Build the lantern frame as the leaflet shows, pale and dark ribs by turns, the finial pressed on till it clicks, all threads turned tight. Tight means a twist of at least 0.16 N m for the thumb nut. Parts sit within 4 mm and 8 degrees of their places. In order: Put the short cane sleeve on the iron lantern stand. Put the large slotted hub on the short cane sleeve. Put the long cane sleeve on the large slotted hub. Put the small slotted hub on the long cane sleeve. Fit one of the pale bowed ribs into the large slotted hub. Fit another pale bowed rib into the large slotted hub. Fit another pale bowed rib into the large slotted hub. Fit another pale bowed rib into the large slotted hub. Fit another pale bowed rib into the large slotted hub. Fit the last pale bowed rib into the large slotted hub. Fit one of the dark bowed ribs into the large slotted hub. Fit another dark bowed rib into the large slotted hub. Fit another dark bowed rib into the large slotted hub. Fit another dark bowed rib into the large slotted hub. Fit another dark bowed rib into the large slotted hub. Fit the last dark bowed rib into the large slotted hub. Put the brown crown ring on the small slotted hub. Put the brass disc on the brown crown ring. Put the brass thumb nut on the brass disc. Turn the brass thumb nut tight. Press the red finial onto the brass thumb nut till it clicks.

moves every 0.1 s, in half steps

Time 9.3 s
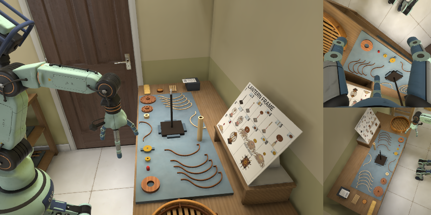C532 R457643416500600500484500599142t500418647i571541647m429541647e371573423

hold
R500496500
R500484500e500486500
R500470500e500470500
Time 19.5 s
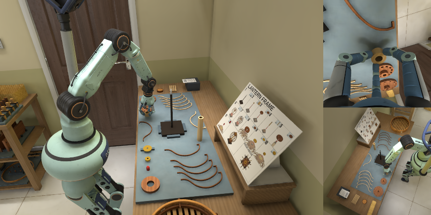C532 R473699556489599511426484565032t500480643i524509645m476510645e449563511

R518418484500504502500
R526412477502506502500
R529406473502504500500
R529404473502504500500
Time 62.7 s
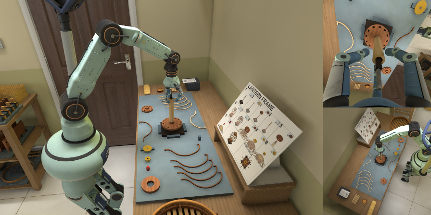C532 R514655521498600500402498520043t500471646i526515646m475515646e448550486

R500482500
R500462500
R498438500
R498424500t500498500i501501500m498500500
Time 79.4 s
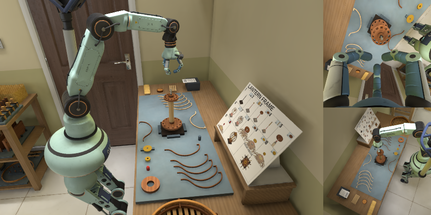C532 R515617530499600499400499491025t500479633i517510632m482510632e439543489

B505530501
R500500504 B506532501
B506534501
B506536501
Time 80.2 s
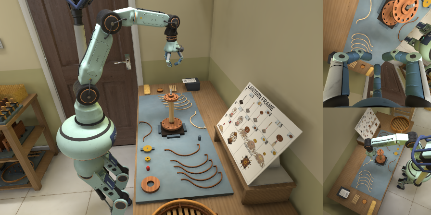C532 R518617561499600499400499491026t500479633i518511633m482511633e442543520

B506535501
B506533501
B505531501
B505528501
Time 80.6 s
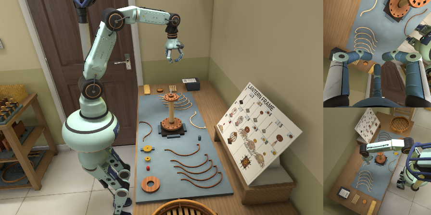C532 R519617576499600499400499490026t500479633i518511633m482511633e444543535

B504524501
B504520501
B503516501
B502512501
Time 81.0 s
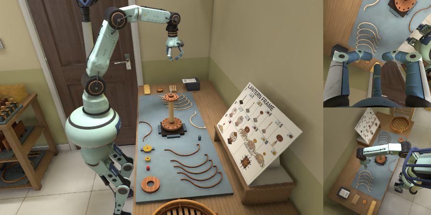C532 R520617586499600499401499490026t500479633i518511633m482511633e445543544

B501508500
hold
hold
hold
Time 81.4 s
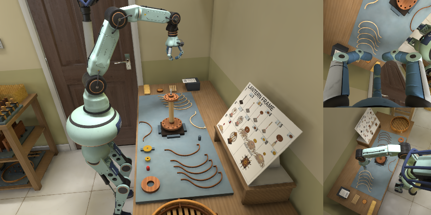C532 R520617588499600499401499490026t500479633i518511633m482511633e445543546

hold
hold
hold
hold
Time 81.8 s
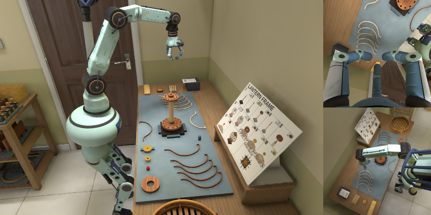C532 R520617588499600499401499490026t500479633i518511633m482511633e445543546

R500502500500502500500
R502510500500514500500
R504522500500526500500
R508536497498542500500
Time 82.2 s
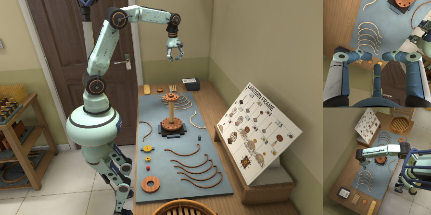C532 R521619587499600499400499500026t500479633i518511633m482511633e445544546

R510546495498554502500
R510550495498560502500
R510550497498562500500
R508550497498562500500
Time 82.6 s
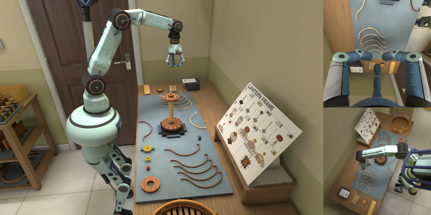C532 R522628587498600499407498537026t500479633i518511633m482511633e449546548

R508552497498562500500
R510552497498562498500
R510552495498562498500
R510550495498562498500
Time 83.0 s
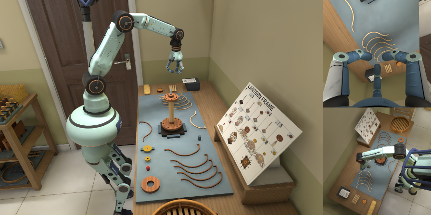C532 R525641586497600498438500579026t500479633i518511633m482511633e453549549

R510550495498562500500
R510550497498562500500
R510552497498564498500
R510552497498562498500
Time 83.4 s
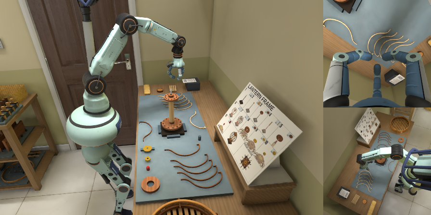C532 R527652585496600498481501598026t500479633i518511633m482511633e458553551

R510550497498562498500
R510550497498562498500
R510552497498562498500
R512552495498562496500
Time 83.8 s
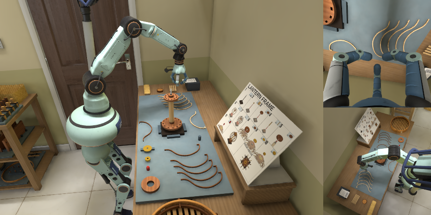C532 R528662584496600498522503598026t500479633i518511633m482511633e463557553

R510552495500562496500
R510550497500564498500
R510550497500564498500
R512550497500562496500
